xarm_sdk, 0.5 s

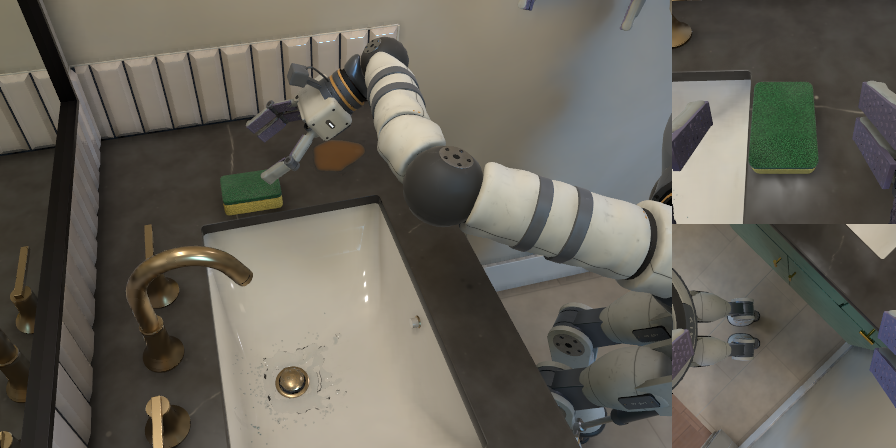R 283 -13 1097, -4 43 -90, 100 -1 -5, 120. L 634 240 895, 59 56 -59, 69 -73 0, 100. Camera 193 767 1475, 34 -58 -74, -86 -51 0
right.set_servo_cartesian([283.2, -13.1, 1097.2, -176.9, -25.6, 88.3])
right.set_gripper_position(850)
left.set_servo_cartesian([633.8, 239.6, 894.8, -179.9, -54.2, 43.4])
left.set_gripper_position(711)

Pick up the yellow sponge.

left.set_servo_cartesian([639.4, 245.5, 876.1, -179.9, -54.2, 43.0])
left.set_gripper_position(661)
